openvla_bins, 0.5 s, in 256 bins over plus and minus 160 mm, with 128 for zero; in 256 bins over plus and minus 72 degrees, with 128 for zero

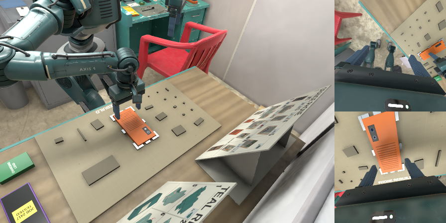R -142 -4 725, -12 68 72, -75 41 -51, 77. L 28 -338 798, -12 68 72, -24 68 -69, 110. Base. Camera 614, 12 -68 -72

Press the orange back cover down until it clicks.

101 80 116 128 128 128 255 128 128 128 128 128 128 255 128 128 128
